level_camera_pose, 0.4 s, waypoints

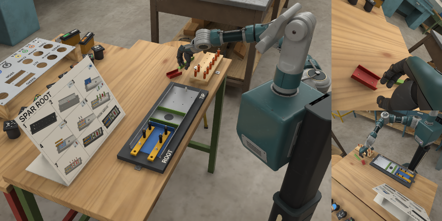R 85 948 1470, -4 100 5, -53 -6 84, 22, tips 15 28 125, 24 65 126, 6 65 126, -10 40 66, -22 39 59. Base. Camera 1013, 0 64 77, 100 0 0
R521737617496600505447494584022t500500500i500500500m500500500r500500500l500500500 B500500500

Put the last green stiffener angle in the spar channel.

R527741644488599507421486560023i500499500
